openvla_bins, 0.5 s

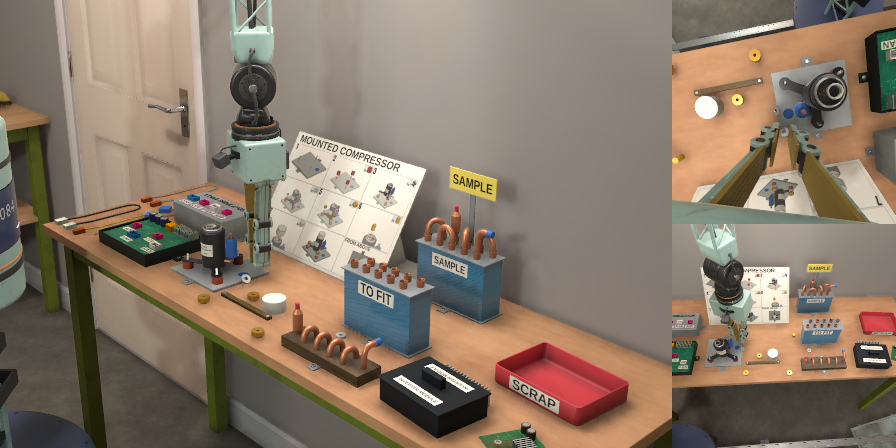R -150 57 1841, 0 94 35, -40 -32 86, 17. Base. Camera 1458, 0 -94 -35

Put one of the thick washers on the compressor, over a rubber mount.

101 99 146 128 73 107 23 128 128 128
